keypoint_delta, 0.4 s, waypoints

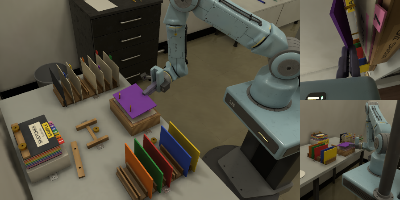R 13 656 754, -66 13 -74, 11 99 7, 3. Base. Camera 1507, 3 67 74, 100 -5 0

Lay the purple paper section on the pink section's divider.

R500522500500505500499496500 B500500500
